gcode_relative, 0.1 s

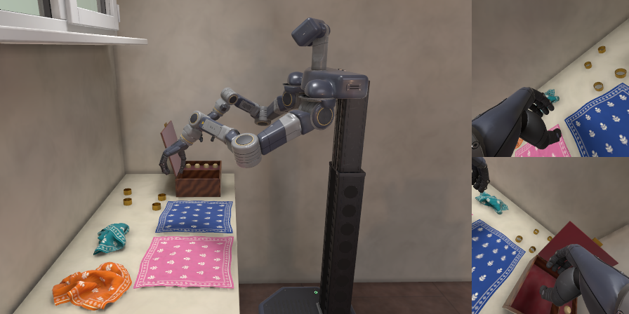R 507 -235 1108, 0 0 -100, 100 0 0, 38, tips 15 20 124, 21 73 126, 4 74 125, -12 74 122, -27 76 109. L 622 81 1056, 0 0 -100, -100 0 0, 38, tips 15 -20 124, 21 -73 125, 4 -73 125, -12 -74 122, -27 -76 109. Base. Camera 392 1490 1542, -2 -96 -29, -100 2 0

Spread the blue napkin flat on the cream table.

T1 G91 G1 X11.8 Y9.0 Z-11.4 A0.0 B0.0 C0.0 S37.9
T2 G91 G1 X3.2 Y3.4 Z-10.9 A0.0 B0.0 C0.0 S37.6
